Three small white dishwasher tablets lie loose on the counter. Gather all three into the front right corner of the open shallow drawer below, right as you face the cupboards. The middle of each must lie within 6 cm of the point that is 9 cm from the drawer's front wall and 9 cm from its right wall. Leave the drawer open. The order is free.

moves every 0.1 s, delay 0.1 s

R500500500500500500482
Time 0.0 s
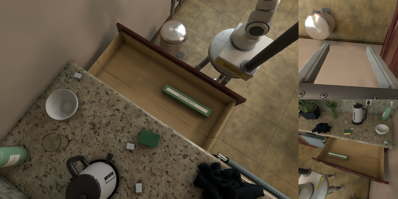C576 R538706432500600500443500418078e604596404

R499500496500501499500
R497499489499503498500
R493499476497506497500
R490498463496509495500
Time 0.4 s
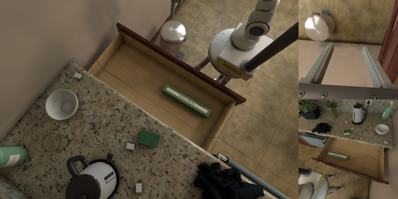C576 R537705428502600498440500420062e603596403

R487497452495512494500
R485496445494514493500
R484496443493515493500
R483496443493515493500
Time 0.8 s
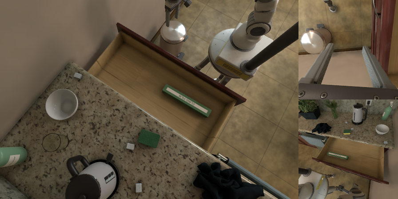C576 R529704404511599488424500435062e597599400

R483496443492515494500
R483496442492515495500
R484496444492516496500
R484496443492516496500
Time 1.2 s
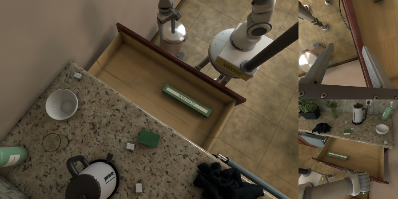C576 R522702381514596474412500453062e590602396

R485497442492516496500
R485497442492516497500
R485497443492516498500
R485497443492516498500
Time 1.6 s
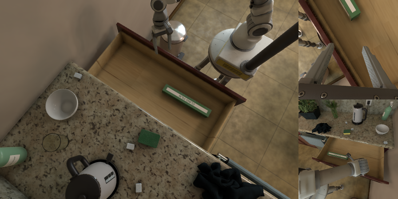C576 R516701360511592463404500472062e585604392

R485497442492516498500
R484496442492517499500
R484495443492517500500
R484495444492516500500
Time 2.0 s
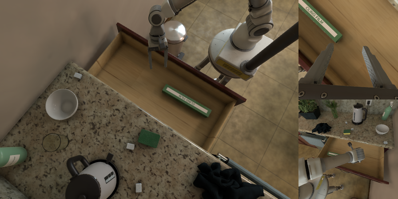C576 R509700336503587451400500495062e582607386

R484494444492516500500
R483493443492516501500
R482493444493517502500
R482493444493517502500
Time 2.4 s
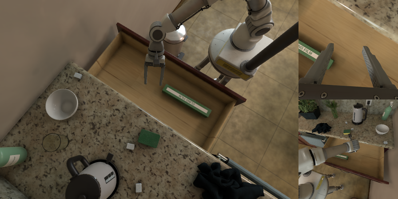C576 R502697313490582443402500517062e580609379

R482493444493517502500
R482493445493516502500
R482494445493516503500
R482496444493517503500
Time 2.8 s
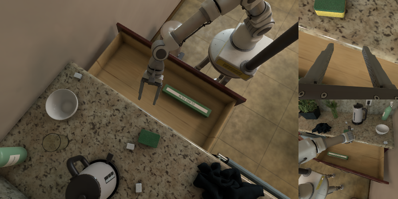C576 R494694290474576440408500540062e579613368

R481498446494517504500
R481500445494517504500
R480504446495516504500
R479507448496515504500
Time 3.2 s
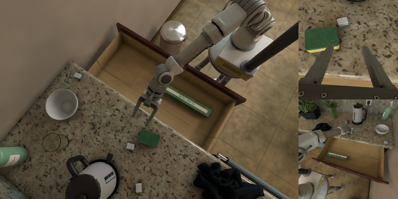C576 R486694268457569442420501560062e579621351

R480509452496513504500
R483511458497511503500
R486510470498508503500
R491508480499505502500
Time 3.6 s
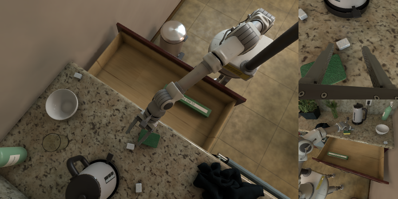C576 R478698251446565447430500572062e580636333

R495504490
hold
hold
hold
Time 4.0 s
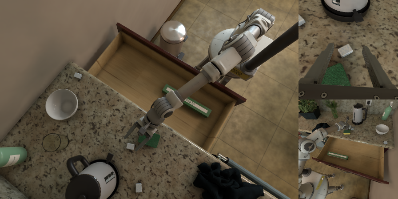C576 R477699248444564448432500573062e580640331

R498510496
R497519493
R495524491500499500500
R495520492
R496516495
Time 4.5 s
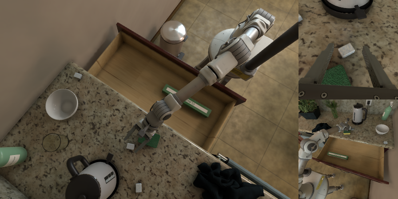C576 R475706246445564447431500573062e577647329

R497510497500500500469
R498503499
R498502499
hold
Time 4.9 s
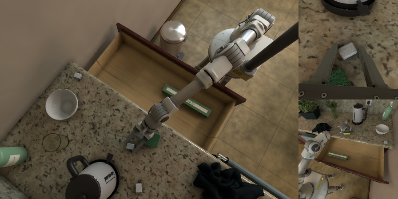C576 R474710244445564447431500573043e576650328

hold
hold
R500496502
R499490506500501501500
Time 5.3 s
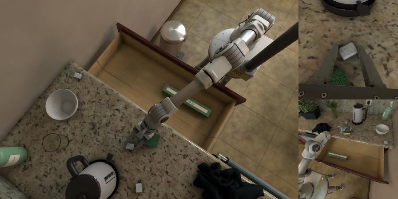C576 R474709245445564447431500573043e576650328

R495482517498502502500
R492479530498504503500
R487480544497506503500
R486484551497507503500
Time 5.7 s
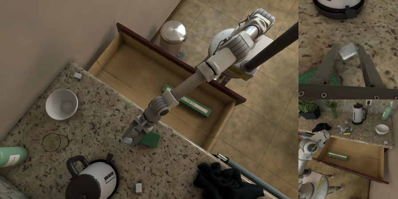C576 R471702256440561448435500576043e578638334

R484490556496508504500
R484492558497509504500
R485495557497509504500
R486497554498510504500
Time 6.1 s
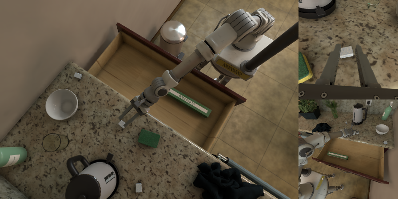C576 R466699279430555454445500583031e575626350

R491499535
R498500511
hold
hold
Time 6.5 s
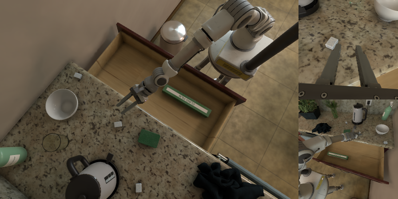C576 R464698288427553457449500586031e573623356

hold
R501502498499502501519
R503503495498505503500
R506506489497509505500
R508507484497513506500
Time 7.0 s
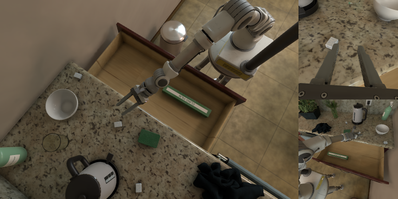C576 R465699286422549461455500589050e575624352

R506507482498514505500
R503504484499512504500
R501503486500508501500
R501502486501504499500
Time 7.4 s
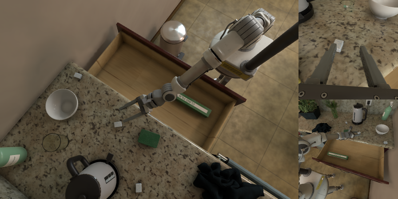C576 R466702280414544473469500595050e584630335

R499501488501501497500
R497503489501500496500
R495505491501499495500
R494505493501499495500e480506513
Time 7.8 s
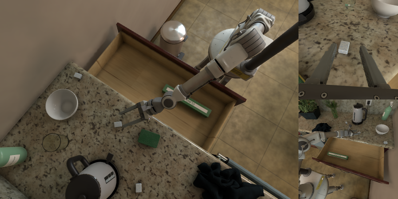C576 R465703274417549474471500596050e582634333

R492504494502499495500e479507516
R493504494502498495500
R493504496502498495500
R494503498501498496500
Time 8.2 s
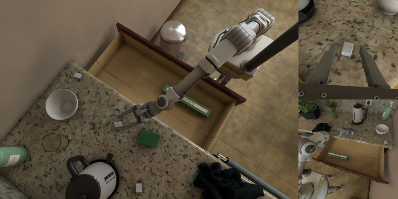C576 R463704273420555474469500595050e574637339

R495503498501499497500
R496503499501499497500
R495507498
R494512498
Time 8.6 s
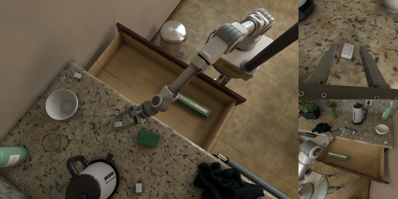C576 R460706272424559474468500595050e569641342

R495514497
R496509498500500501471
R497504499
R498501499500500500500
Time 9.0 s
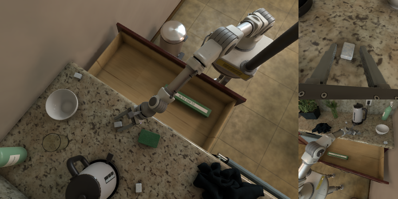C576 R458710271423559474468500595032e568645341

hold
hold
hold
R500500500500500500494
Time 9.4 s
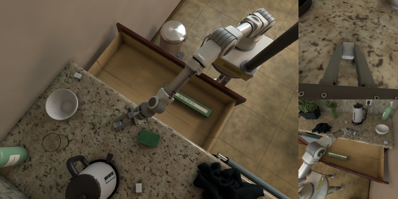C576 R458710271423559474468500595025e568645341

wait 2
R501495502
R501490506500501500500
R500485518500504500500
R498485532500507500500
R497486546500509500500
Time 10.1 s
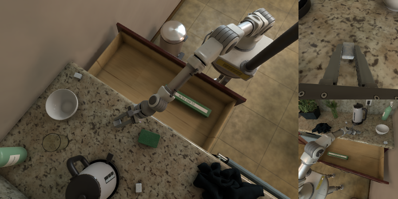C576 R458706276423559477471500596025e569639344

R497490554500511500500
R496495558500512500500e514476506
R496498560500513500500e513481503
R495501560500513500500e510485504
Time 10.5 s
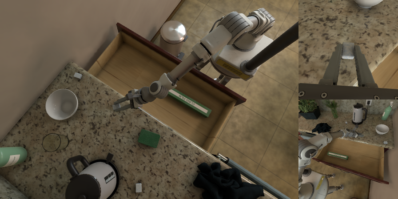C576 R457703298420558488486500599025e575628347

R495504559500513500500e506489505
R495508559501513500500e503493505
R495511558501514499500e499498504
R494519555500514499500e495504503
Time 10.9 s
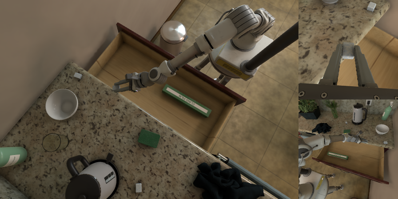C576 R456705322419558503504500600025e576625349

R494525554500514498500e491509502
R494529552500513498500e489513500
R494528551500513499500e488514499
R495530551500512500500
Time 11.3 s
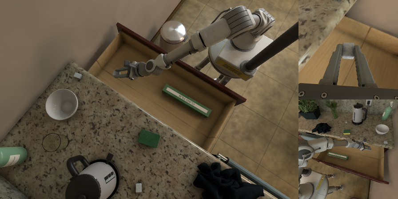C576 R454715344422560518523500597025e572630349

R495530550501511500500
R496532550501511500500
R497532548500511501500
R498534548500511501500
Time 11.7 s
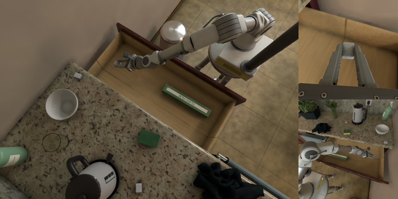C576 R453727365426560531539500592025e567638348

R498535547500510501500
R497536544500509500500
R497537541500509500500
R497536534501508500500e485534503
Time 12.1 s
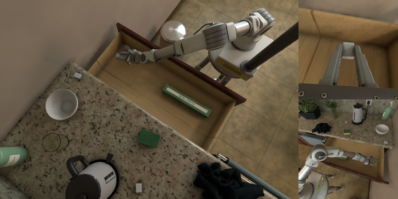C576 R452742384431559541551500586025e560650350

R497531524501505501500e489532500
R497523514e493523500
R498514507500501500500e496513501
R499506502
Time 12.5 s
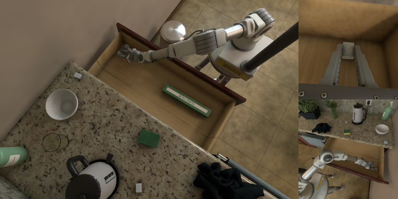C576 R451753393433559546556500583025e556660350

hold
R500500500
R500500499
hold
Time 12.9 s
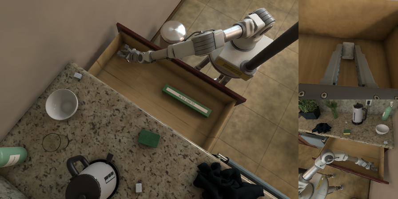C576 R451754393434559546557500582025e556661350

R500501500
R500503500
R500506500
R500506500
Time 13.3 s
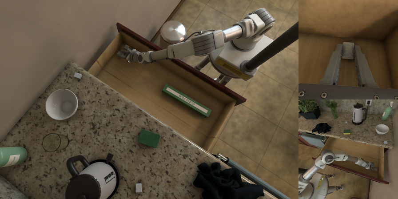C576 R451756393434559546557500582025e556662350

R500506500
R500507499
R500500500
hold
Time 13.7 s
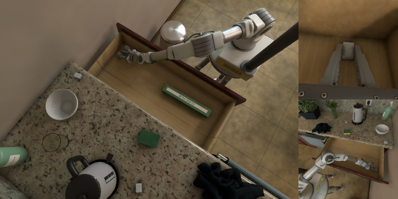C576 R451756393433559546557500582025e556663350

hold
hold
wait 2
R500500499500500500513
hold
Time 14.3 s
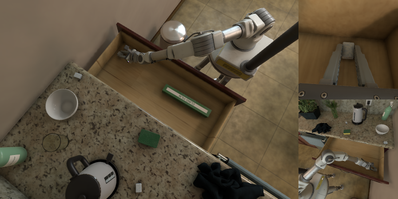C576 R451756393434559546557500582032e556662350

hold
hold
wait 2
R501493499
R500485496500499501500
